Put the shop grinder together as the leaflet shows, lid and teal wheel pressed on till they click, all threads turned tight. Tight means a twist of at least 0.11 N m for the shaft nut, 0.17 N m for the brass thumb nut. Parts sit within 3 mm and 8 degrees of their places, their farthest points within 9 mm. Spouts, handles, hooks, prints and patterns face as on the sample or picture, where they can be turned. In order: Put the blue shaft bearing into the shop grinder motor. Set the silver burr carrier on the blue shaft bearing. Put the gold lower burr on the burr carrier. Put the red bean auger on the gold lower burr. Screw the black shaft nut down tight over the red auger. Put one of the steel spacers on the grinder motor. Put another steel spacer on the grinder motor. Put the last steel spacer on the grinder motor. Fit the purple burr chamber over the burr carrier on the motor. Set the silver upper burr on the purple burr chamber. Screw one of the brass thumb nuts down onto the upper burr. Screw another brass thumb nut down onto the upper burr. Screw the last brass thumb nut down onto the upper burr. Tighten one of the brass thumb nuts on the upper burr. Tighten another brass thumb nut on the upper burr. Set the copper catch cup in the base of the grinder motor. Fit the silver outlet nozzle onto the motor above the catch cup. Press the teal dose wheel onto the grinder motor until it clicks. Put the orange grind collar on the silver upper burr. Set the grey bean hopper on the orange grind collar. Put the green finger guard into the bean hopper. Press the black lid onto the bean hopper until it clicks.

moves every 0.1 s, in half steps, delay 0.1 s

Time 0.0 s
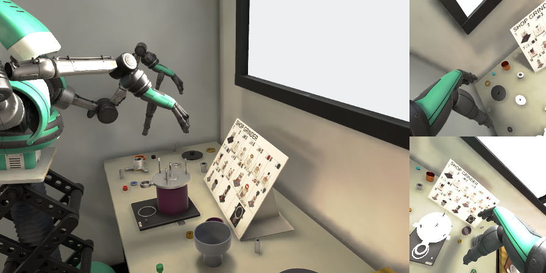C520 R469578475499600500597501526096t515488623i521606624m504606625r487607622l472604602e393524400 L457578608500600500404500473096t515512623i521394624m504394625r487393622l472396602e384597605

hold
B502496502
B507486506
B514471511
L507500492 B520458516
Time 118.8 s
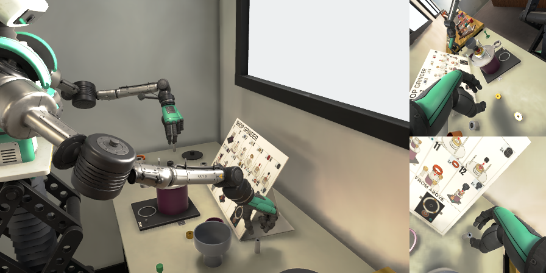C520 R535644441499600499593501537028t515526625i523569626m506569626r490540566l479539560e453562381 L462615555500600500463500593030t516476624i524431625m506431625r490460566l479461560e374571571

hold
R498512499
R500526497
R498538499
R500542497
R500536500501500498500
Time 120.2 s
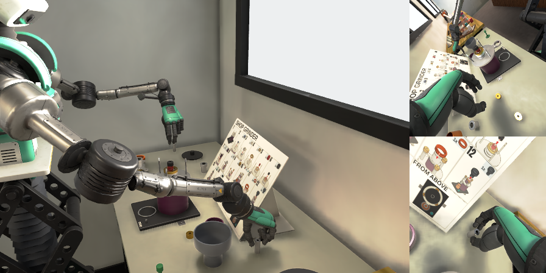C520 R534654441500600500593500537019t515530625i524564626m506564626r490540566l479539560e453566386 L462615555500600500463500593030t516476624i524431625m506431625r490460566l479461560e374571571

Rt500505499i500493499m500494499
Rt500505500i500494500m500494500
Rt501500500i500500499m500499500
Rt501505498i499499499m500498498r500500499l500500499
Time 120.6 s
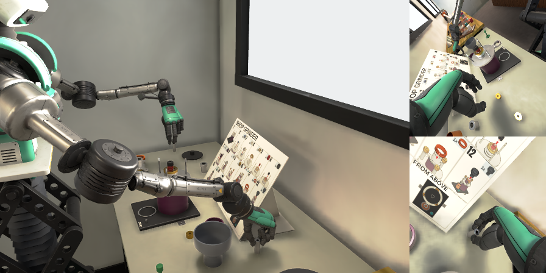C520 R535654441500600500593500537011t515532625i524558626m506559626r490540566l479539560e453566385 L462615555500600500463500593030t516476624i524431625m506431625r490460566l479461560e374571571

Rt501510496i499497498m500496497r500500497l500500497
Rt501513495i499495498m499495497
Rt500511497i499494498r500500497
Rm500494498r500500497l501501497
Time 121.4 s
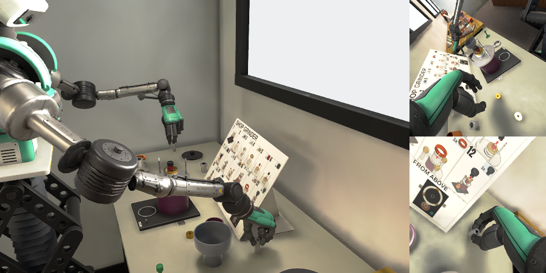C520 R534654441500600500593500537009t515534624i524558625m506558625r490540560l479540555e453566385 L462615555500600500463500593030t516476624i524431625m506431625r490460566l479461560e374571571

R499478502r500501497l500500498
R497454503500498500500l500501498
R492424509500496500500
R485406514500494500500
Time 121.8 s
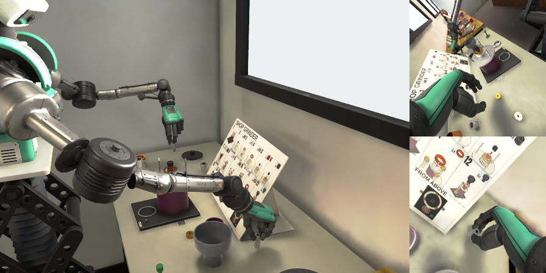C520 R534648442500600500593500538009t515534624i524559625m506558625r490541557l479541552e453565383 L462615555500600500463500593030t516476624i524431625m506431625r490460566l479461560e374571571

R479404524500492500500t501508497i499495498r499501499l500501499
R470418535500488503500t501509497i499494498m500496498e504464477
R453438555500482503500t501511497m500495498r499502499
R440450570499476502500
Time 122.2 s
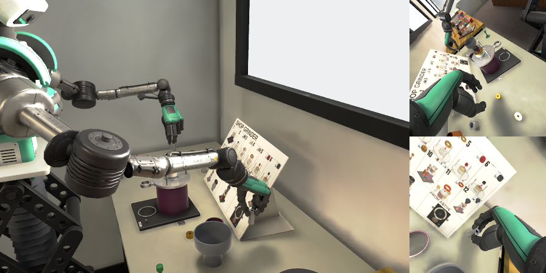C520 R529630447500600500590500544009t515534624i524558625m506558625r490542556l478542551e453558377 L462614555500600500463500593030t516476624i524431625m506431625r490460566l479461560e374571571

R431458580500472500500
R430456585500470500500
R427456588502468501500
R427456588502468501500
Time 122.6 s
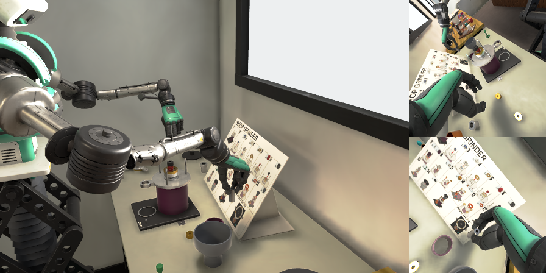C520 R516621464500600499580500561009t515535624i524559625m506558625r490543556l478542551e453556377 L462615555500600500463500593030t516476624i524431625m506431625r490460566l479461560e374571571

R427456585499470502500e518492528
R427456585499470502500e519492533
R429456586500470500500e520494538
R430458585502470501500
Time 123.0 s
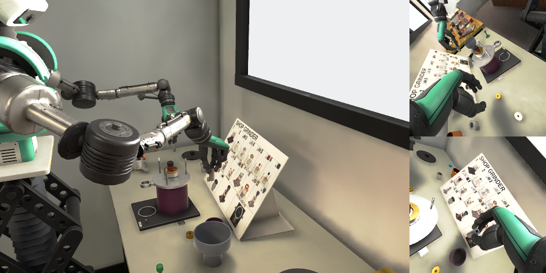C520 R501612481500600499565501576009t515535624i524559625m506558625r490543556l478542551e457555382 L462615555500600500463500593030t516476624i524431625m506431625r490460566l479461560e374570571

R431456583502472501500
R432460579500472500500
R440470570500476500500
R450482558500480500500
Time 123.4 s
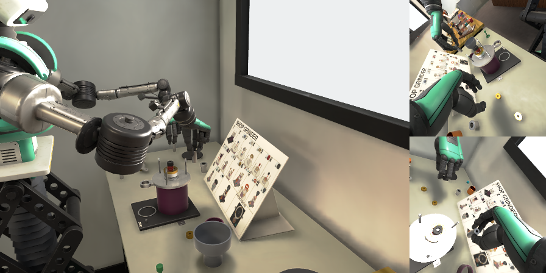C520 R487604498500600499548501588009t515535624i524559625m506558625r490543556l478542551e460555392 L462615555500600500463500593030t516476624i524431625m506431625r490460566l479461560e374570571

R466498539502486501500
R479506524502490501500
R491508511
R496504505
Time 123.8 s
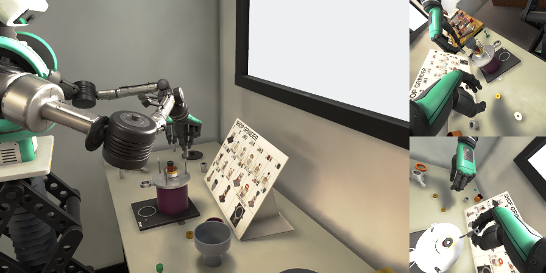C520 R481604506499600500539500592009t515535624i524559625m506558625r490543556l478542551e462556398 L462615556500600500463500593030t516476624i524431625m506431625r490460566l479461560e374570571

hold
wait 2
R498500499
R497504500
R497510500
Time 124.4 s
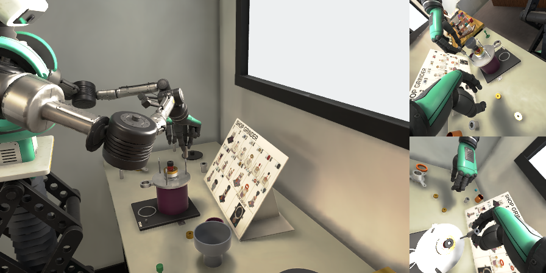C520 R480604506499600500539500592009t515535624i524559625m506558625r490543556l478542551e462556399 L462615555500600500463500593030t516476624i524431625m506431625r490460566l479461560e374570571

R498512499i498493498
R500512500
R500510500e502496501
R500510500
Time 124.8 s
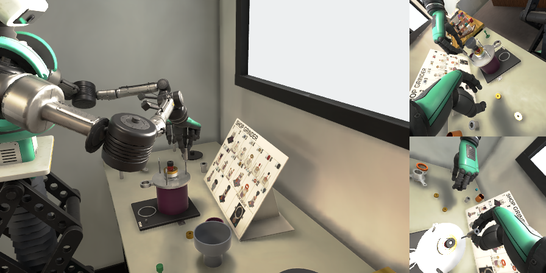C520 R480607506499600500539500592009t515535624i524558625m506558625r490543556l478542551e461557399 L462615555500600500463500593030t516476624i524431625m506431625r490460566l479461560e374570571

R501510498
R501512498
R501512498
R500510500
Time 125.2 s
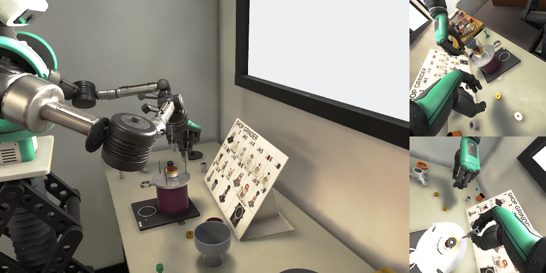C520 R480609506499600500539500592009t515535624i523558625m506558625r490543556l478542551e461557399 L462615555500600500463500593030t516476624i524431625m506431625r490460566l479461560e374570571

R498510499
R500510500
R500512500
R500512500
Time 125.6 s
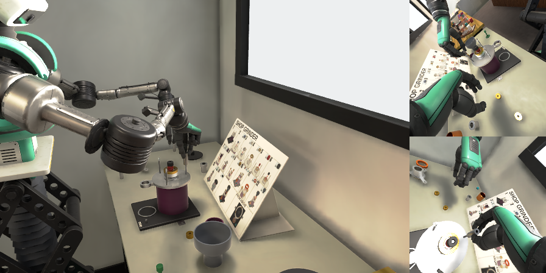C520 R480611506499600500539500592009t515535624i523558625m506558625r490543556l478542551e461558399 L462615555500600500463500593030t516476624i524431625m506431625r490460566l479461560e374570571

R500510500
R500512500
R500512500
R500512500
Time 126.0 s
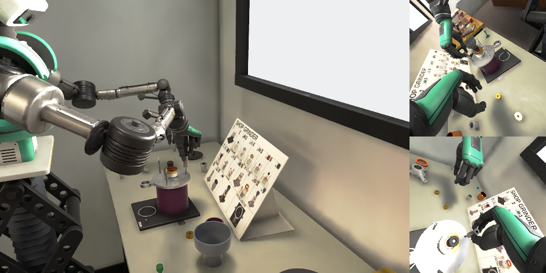C520 R480614506499600500539500592009t515534624i523558625m506558625r490543556l478542551e460559399 L462615555500600500463500593030t516476624i524431625m506431625r490460566l479461560e374570571

R500510500
R500510500
R500510500
R499512502
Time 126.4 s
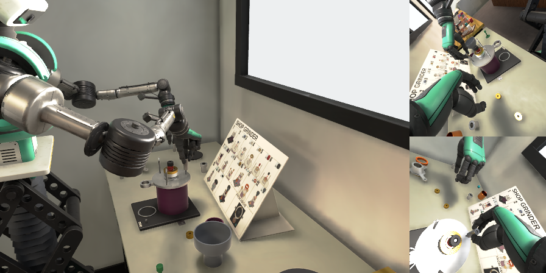C520 R480616506499600500539500592009t515534624i523558625m506558625r490543556l478542551e460560399 L462614555500600500463500593030t516476624i524431625m506431625r490460566l479461560e374570571

R499512502
R500512500
R500512500
R500512500
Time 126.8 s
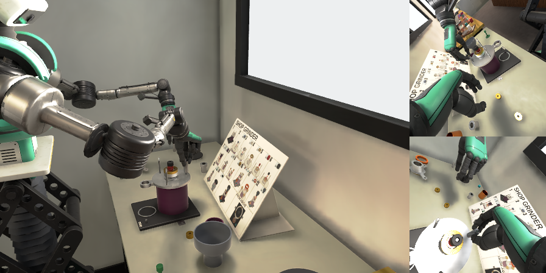C520 R480619506499600500539500592009t515534624i523558625m506558625r490543556l478542551e460561399 L462614555500600500463500593030t516476624i524431625m506431625r490460566l479461560e374570571

R500512500
R500510500
R499510502
hold
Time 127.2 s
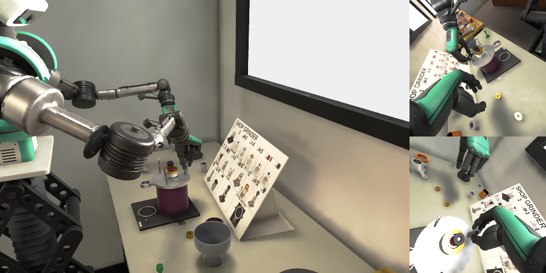C520 R480621506499600500539500592009t515534624i523558625m506558625r490543556l478542551e459562400 L462614555500600500463500593030t516476624i524431625m506431625r490460566l479461560e374570571

R500500500m500497499
R500498500
hold
hold
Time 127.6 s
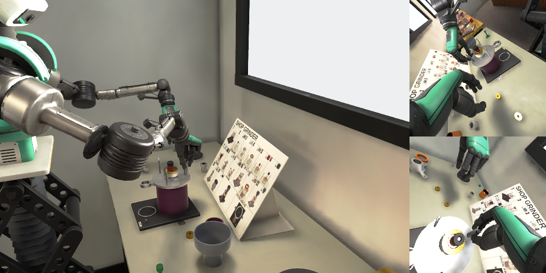C520 R480621506499600500539500592009t515534624i523558625m506558625r490543556l478542551e459562400 L462615555500600500463500593030t516476624i524431625m506431625r490460566l479461560e374570571

hold
hold
R499500502500498500500t502510497i499495498m500497499 L494488500500502500500t499499500i500501500m500501500
Rt501504499i500498499m500499500 L487478502500506500500t500496499i500502500r500500499l500500499
Rt500499500i500501500m500501500 L475484505500514500500t500499500i500501500l500500499
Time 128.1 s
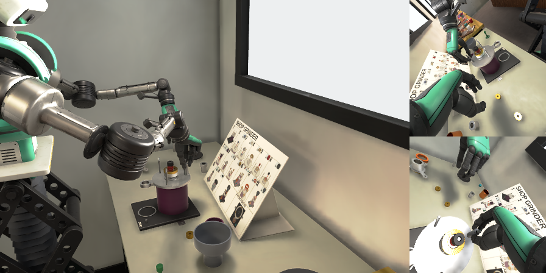C520 R480621506499600500539500592009t515534624i523558625m506558625r490543556l478542551e459562400 L461613555500600500464500593029t515475624i524431625m506431625r490460566l479461560e374570571

Rt500499500i500501500 L459500507500522500500l501500500
Rt500499500i500502500m500502500 L443522509500530500500l500500501
R500496500t500498500i500503500m500503500 L431534509500536500500r500500501
R500480500t500496500i500505500m500506500 L426540510499538502500
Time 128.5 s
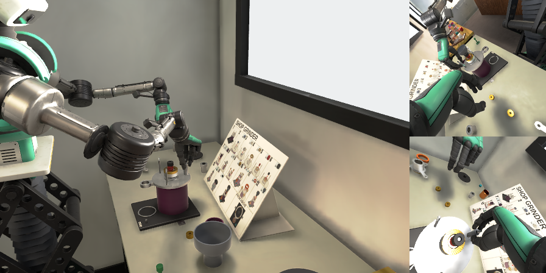C520 R480621506499600500539500592013t514531624i524560625m506560625r490543556l478542551e459562400 L452614557500600501480499598028t515475624i524432625m506432625r491460566l479461560e370569573

R501462498500498500500t500498500i500503500m500503500r500499502l500499501 L426540510499540502500
R505450491500496500500t500494500i500507500m500507500r500500504l500499503 L427540508500540500500
R508448478499492502500i500506500r500499503l500499503 L427540511500538500500
R517460462500484500500t501496500m500505500r500498506l501498506 L426540510500538500500
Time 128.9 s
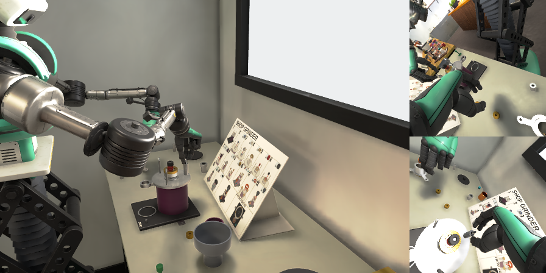C520 R481614505499600500537500593024t514527624i524566625m506566625r490542558l478541553e460560399 L437623559501600501508499600028t515475624i524432625m506432625r491460566l478461560e362570575

R522480447500476500500r500499504l500500504 L427540508499538502500
R527500431500468500500r500500504 L427540508499540502500
R534510421500464500500r500500502l500500502 L427540511500538500500
R538518416499462502500r500500502l501499502 L428538510502538501500
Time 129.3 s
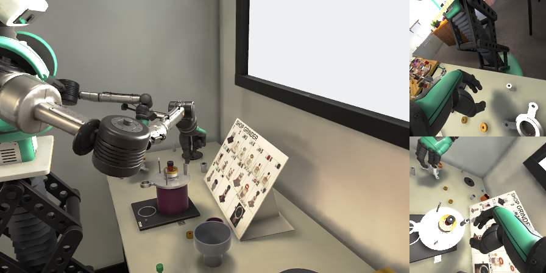C520 R486610493499600500519500598030t515524624i524569625m506569625r490541563l478540557e460555390 L422631561501600500535500594028t515475624i524432625m506432625r491460566l478461560e355569576

R535520417499462502500l501499502 L434536509502536501500
R535520417500462500500r500500501 L443534509500530500500
R535520417498462499500r500499501 L452534506500524500500
R534520421498462499500 L466528505500518500500
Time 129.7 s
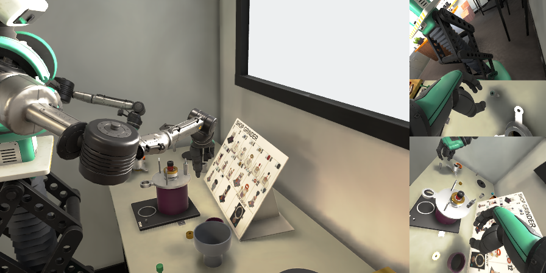C520 R493614476499600500493500600030t515524624i524569625m506569625r490541565l478539559e457555381 L409639563501600500555499583028t515475624i524432625m506432625r491460566l478461560e348567577

R531520427500464500500e497496492 L479520503500512500500
R528520437500470500500 L490512502
R523518449500476500500 L496504502
R516518463500482500500
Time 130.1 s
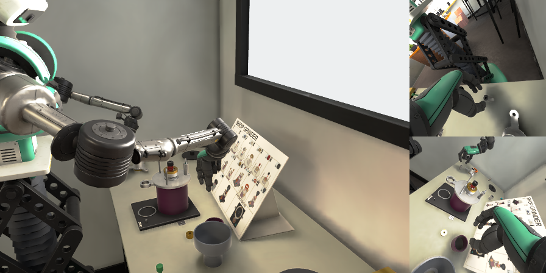C520 R499618462499600500470500595030t515524624i524569625m506569625r490540566l478539559e455554379 L406642563501600501561499579028t515475624i524432625m506432625r491460566l478461560e347566577

R511516475498488499500
R505510488498494499500 L500500500500502500500
R501504496
hold
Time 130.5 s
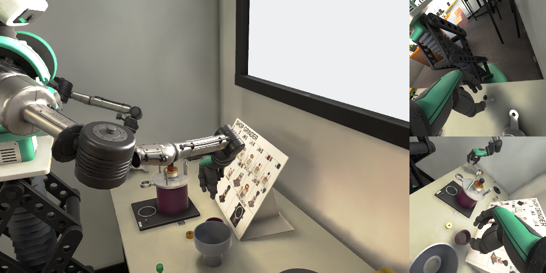C520 R501621457499600500463500593030t515524624i524569625m506569625r490540566l478539559e455555380 L405643564501600500562499578028t515475624i524432625m506432625r491460566l478461560e347566577

hold
R500498500
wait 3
L500512497
L498526496
L498538496499500502500
L498540499
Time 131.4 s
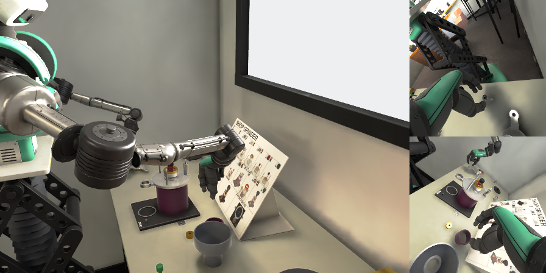C520 R501621457500600499463500593030t515524624i524569625m506569625r490540566l478539559e455555380 L405645563501600500562499578028t515475624i524432625m506432625r491460566l478461560e347568576

L500534500
L500526500
hold
hold
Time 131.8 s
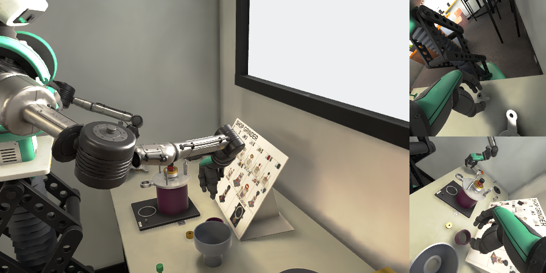C520 R501621457500600499463500593030t515524624i524569625m506569625r490540566l478539559e455555380 L405652563500600500562500578028t515475624i524432625m506432625r491460566l478461560e349571574

hold
L500500500t500495500i500505500m501504500
hold
Lt500495500i500505500m500504500
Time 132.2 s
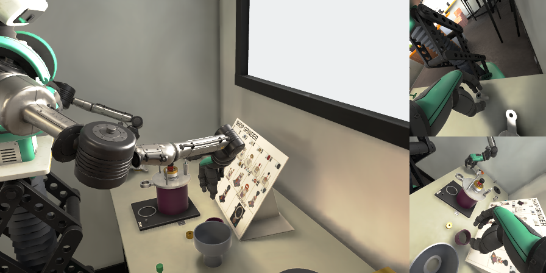C520 R501621457500600499463500593030t515524624i524569625m506569625r490540566l478539559e455555380 L405653563500600500562500578024t515473624i524434625m506434625r491460566l478461560e349571574

Lt500496500i500505500m500504500
Lt500496500i500505500m500504500
Lt500496500i500505500m500504500
Lt500495500i500505500m500505500
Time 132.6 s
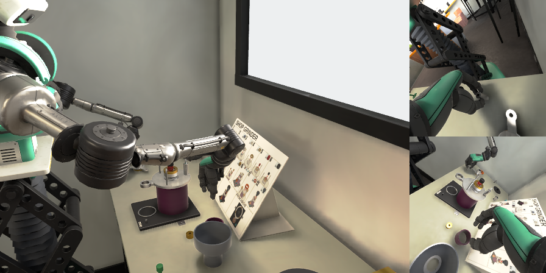C520 R501621457500600499463500593030t515524624i524569625m506569625r490540566l478539559e455555380 L405653563500600500562500578013t515468625i524440626m507439625r491460566l478461560e349571574

Lt500501500i500501500
Lm500505500
Lt500494499i499504499m500501500r500500499l500500499
Lt501487497i499506498m500502499r500500498l500500498
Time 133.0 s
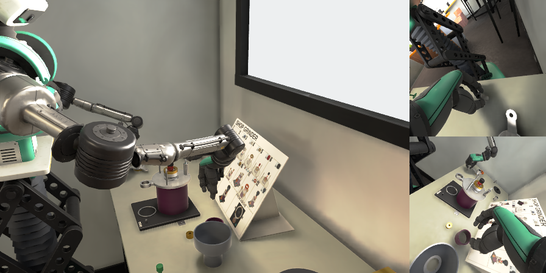C520 R501621457500600499463500593030t515524624i524569625m506569625r490540566l478539559e455555380 L405653563500600500562500578012t515469625i524441626m507443626r491460566l478461560e349571574

Lt501486496i499506498r500500497l501500497
Lm499503498r500500497
Lt501489497i499506498r500500497l501499497
Lm499505497r500500497
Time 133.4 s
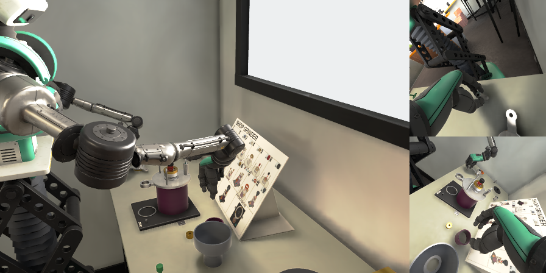C520 R501621457500600499463500593030t515524624i524569625m506569625r490540566l478539559e455555380 L405653563500600500562500578009t515465624i524442626m506441625r491460563l479461557e349571574

Li498508498r500500497l500500498
Lt502490497m500504498r499500497l500500498
L501490498
L504472495500498500500r500499497l500499498
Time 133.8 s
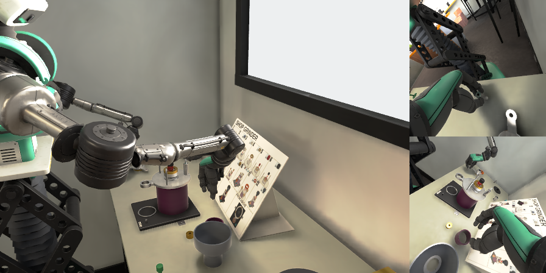C520 R501621457500600499463500593030t515524624i524569625m506569625r490540566l478539559e455555380 L405653563500600500562500578008t514465625i524442626m506442624r490460560l479460554e349571574

L514454483
L531444466500496500500
L547438451500492500500t503488497i498509497r499499499l500499498
L558436439500490500500t503487496
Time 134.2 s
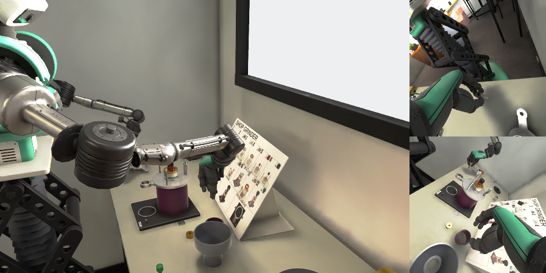C520 R501621457500600499463500593030t515524624i524569625m506569625r490540566l478539559e455555380 L410643558500600500560500580008t514466624i524442626m506442624r491459557l479459553e349570575

L564436434500490500500i498509496r499499499
L566436433500490500500r500499499
L567436431500490500500r500498499e556512487
L566436433500490500500
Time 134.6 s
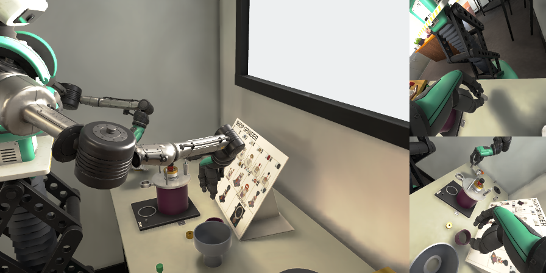C520 R501621457500600499463500593030t515524624i524569625m506569625r490540566l478539559e455555380 L423630545500600500554499584008t514465625i524442626m506442624r490458556l478458551e357572573

L566436433500490500500
L564436431500490500500
L566436430500492500500e571490485
L566436433500490500500e574484484
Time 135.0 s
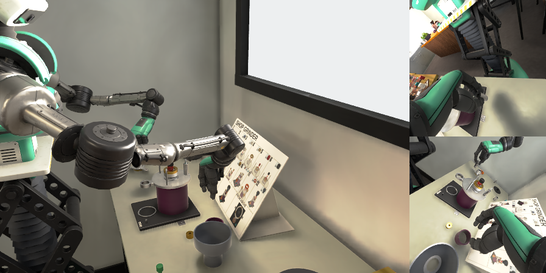C520 R501621457500600499463500593030t515524624i524569625m506569625r490540566l478539559e455555380 L436617531500600501548499588008t514465625i524442626m506442624r490457556l478458551e370575569

L564438434500490500500e572486478
L562440434498490499500
L556450440498492499500
L549464449498494499500
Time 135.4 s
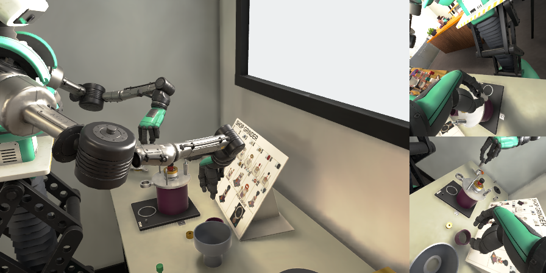C520 R501621457500600499463500593030t515524624i524569625m506569625r490540566l478539559e455555379 L449605517500600501542500591008t514465625i524442626m506442624r490457556l478458551e385572565

L535484462500494500500
L525498474
L515506486
L505504494
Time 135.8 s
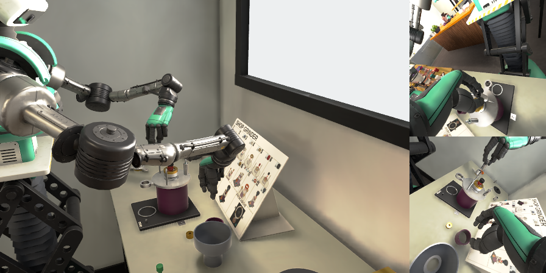C520 R501621457500600499463500593030t515524624i524569625m506569625r490540566l478539559e455555379 L456602510500600501539500592008t514465625i524442626m506442624r490457556l478458551e394571559

L500502497
hold
L500500500
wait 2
Li498510497
hold
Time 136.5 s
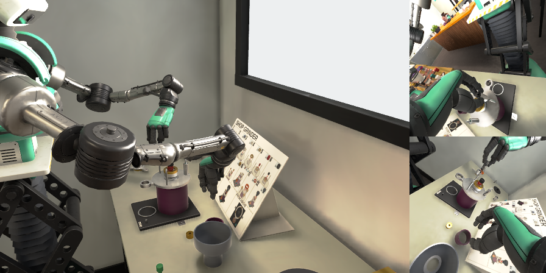C520 R501621457500600499463500593030t515524624i524569625m506569625r490540566l478539559e455555379 L457603510500600500539500592008t514465625i524442626m506442624r490457556l478458551e394571558

L500500500
L499506502
L499510502
L499512502
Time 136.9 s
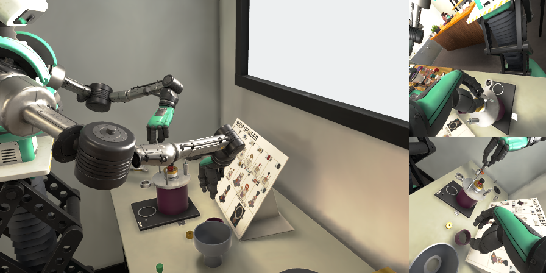C520 R501621457500600499463500593030t515524624i524569625m506569625r490540566l478539559e455555379 L457603510500600500540500592008t514465625i524442626m506442624r490457556l478458551e394571558

L500510500
L500510500
L500512500
L500512500
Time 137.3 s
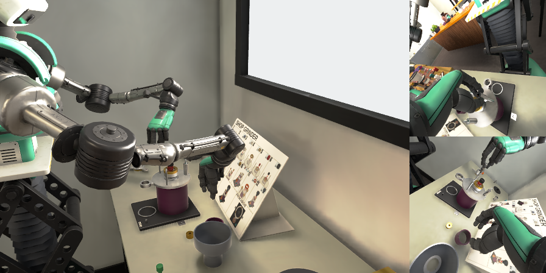C520 R501621457500600499463500593030t515524624i524569625m506569625r490540566l478539559e455555379 L457606510500600500539500592008t514465625i524442626m506442624r490457556l478458551e394572558

L500510500i498511496m501503499
L500510500
L500510500
L500512500
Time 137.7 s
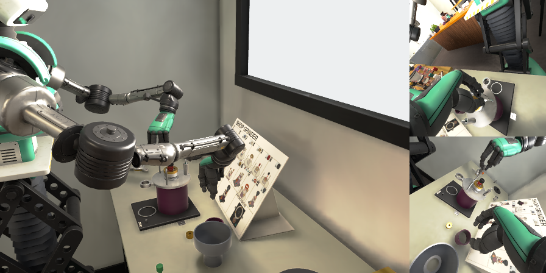C520 R501621457500600499463500593030t515524624i524569625m506569625r490540566l478539559e455555379 L457608510500600500539500592008t514465625i524442626m506442625r490457556l478458551e393572558

L500512500
L500512500
L500510500
L500510500
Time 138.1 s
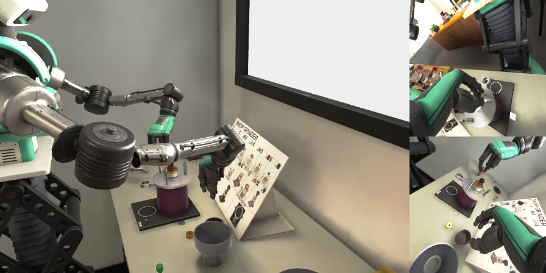C520 R501621457500600499463500593030t515524624i524569625m506569625r490540566l478539559e455555379 L457611510500600500539500592008t514465625i524442626m507442625r490457556l478458551e393573557

L500512500
L498512499
L498512499
L498510499
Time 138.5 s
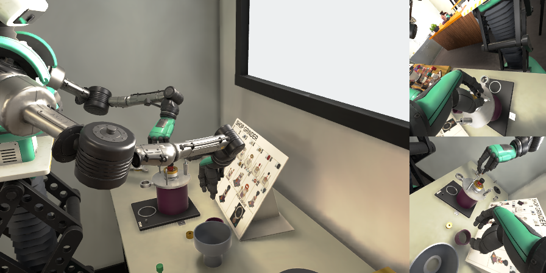C520 R501621457500600499463500593030t515524624i524569625m506569625r490540566l478539559e455555379 L457613510500600500539500592008t514466625i524442626m507442625r490457556l478458551e393574557

L500510500
L500510500
L498512499
L497512500t504487496
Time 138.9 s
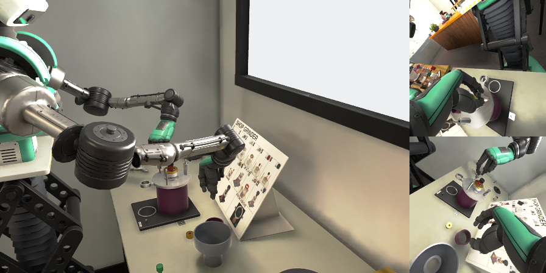C520 R501621457500600499463500593030t515524624i524569625m506569625r490540566l478539559e455555379 L457616510500600500539500592008t514466625i524443626m507442625r490457556l478458551e393574556

L499512502
L500512500
L498512499
L498510499
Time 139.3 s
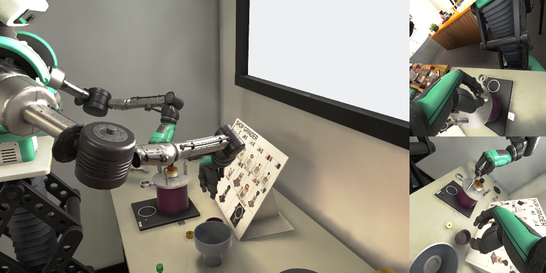C520 R501621457499600499463500593030t515524624i524569625m506569625r490540566l478539559e455555379 L457618510500600500539500592008t515466625i524443626m507442625r490457556l478458551e392575556

L500510500
L500512500
hold
L500498500
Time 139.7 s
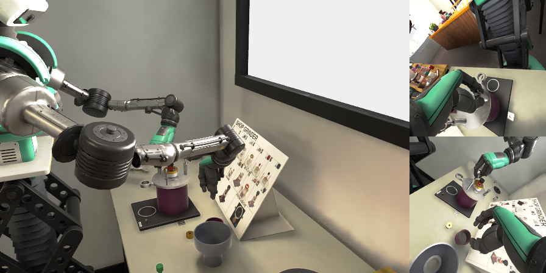C520 R501621457500600499463500593030t515524624i524569625m506569625r490540566l478539559e455555379 L457621510500600500540500592008t515466625i524443626m507442625r490457556l478458551e392576556

L500498500
L500500500
hold
hold
